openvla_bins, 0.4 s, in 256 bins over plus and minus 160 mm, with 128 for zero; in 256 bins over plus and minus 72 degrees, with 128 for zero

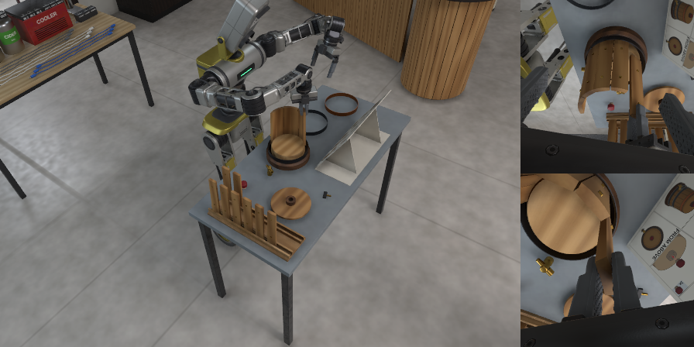R 197 -276 1928, 8 68 73, 99 -15 3, 11. L 280 -477 1963, -23 79 57, 54 59 -60, 110. Base. Camera 1499, -6 -68 -73

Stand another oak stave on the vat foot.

133 122 136 128 127 126 0 128 128 128 128 128 128 255 128 128 128
